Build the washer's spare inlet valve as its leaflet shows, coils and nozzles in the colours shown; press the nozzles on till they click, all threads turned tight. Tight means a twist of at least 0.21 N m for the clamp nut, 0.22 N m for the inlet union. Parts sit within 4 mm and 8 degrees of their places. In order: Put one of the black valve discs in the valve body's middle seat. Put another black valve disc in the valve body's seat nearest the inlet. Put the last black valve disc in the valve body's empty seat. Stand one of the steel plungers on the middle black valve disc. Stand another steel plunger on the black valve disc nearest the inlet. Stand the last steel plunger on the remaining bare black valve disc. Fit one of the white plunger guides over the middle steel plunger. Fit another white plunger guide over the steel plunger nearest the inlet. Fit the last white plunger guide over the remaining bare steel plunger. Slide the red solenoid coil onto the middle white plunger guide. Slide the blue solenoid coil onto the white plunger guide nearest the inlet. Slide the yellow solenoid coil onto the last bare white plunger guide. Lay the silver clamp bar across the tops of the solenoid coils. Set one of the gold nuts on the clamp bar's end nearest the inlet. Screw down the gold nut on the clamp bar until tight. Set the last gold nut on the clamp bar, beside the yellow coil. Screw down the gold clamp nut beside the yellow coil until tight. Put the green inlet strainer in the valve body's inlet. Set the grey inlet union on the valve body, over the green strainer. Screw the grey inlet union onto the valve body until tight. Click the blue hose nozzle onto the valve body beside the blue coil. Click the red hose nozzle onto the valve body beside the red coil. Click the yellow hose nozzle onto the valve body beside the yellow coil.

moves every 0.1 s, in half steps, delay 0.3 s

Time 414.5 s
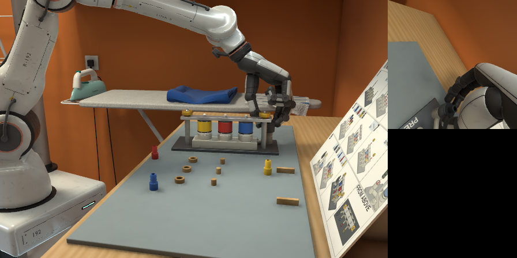C515 R551558490502598481599500512028t520541677i534591678m509590678r486557594l470556584e419473469

R501502498497566501500
R501504498497564501500t503508498
R501504498497564501500t503509498i499494498m499498499
R501502498497564503500m499497499
R499492497497548503500t503510498i499493498
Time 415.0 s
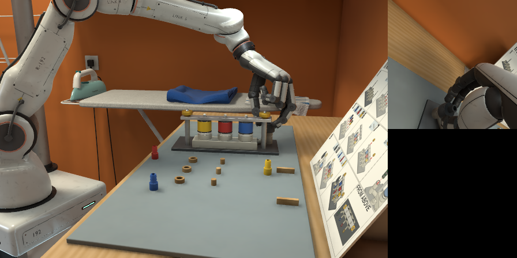C515 R552558490491598483589501454028t521542677i534591679m509590678r486557594l470556584e429479476

R498476499
R496472498499484502500t503511497m501497499
R496482500500454500500t501509498i499494499m501499500
R494496499498440499500t499498501i500502501m501501501
R494498499499436497500t498496501i501504501m500502501
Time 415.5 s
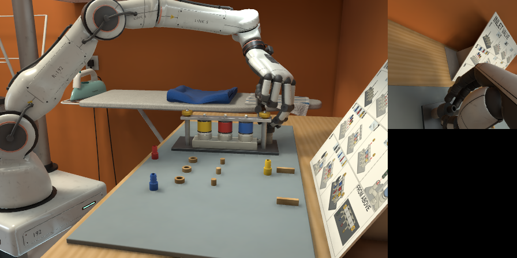C515 R552557490484598488560500420023t522544677i534589678m508588678r486557594l470556584e442489483

R494496499501434498500t497496501i501505501
R494496499503434497500t498496501
R496498500503436497500t499497500
R494498499503436497500
R494496499503438497500t500499500
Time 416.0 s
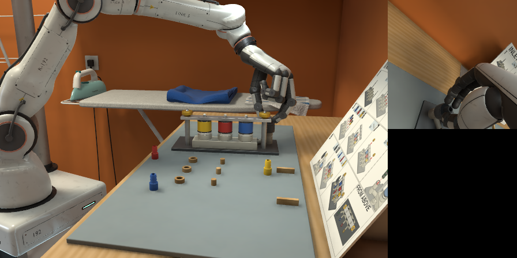C515 R551555490491597480592501461020t522547676i534588678m509589678r486557594l470556584e428478476

R495496497503444497500
R497498497503446499500
R497498497503450499500
R495498496503452499500
R496508498503466499500
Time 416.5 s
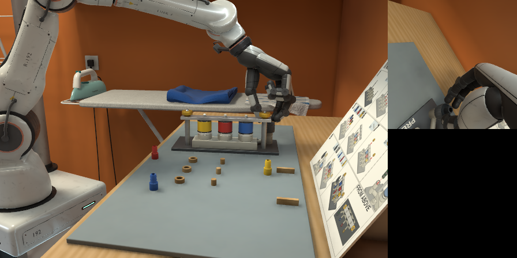C515 R551555490503598478598501519024t521544677i534589678m509589678r486557594l470556584e418472468

R498524499
R498528499504508500500
R498514499502530501500
R498510499502544501500
R500508500500550500500t502504500i499498500
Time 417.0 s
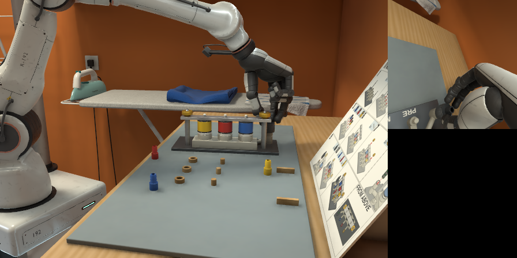C515 R551558490510598481586500550026t521542677i534590678m509589678r486557594l470556584e418472465

R500504500500552500500t503505499
R500502500498554499500m500499499
R501502498498558499500t504506498i500497499
R503502499497564501500t504507499m500498499
R503502499497566501500i500496499
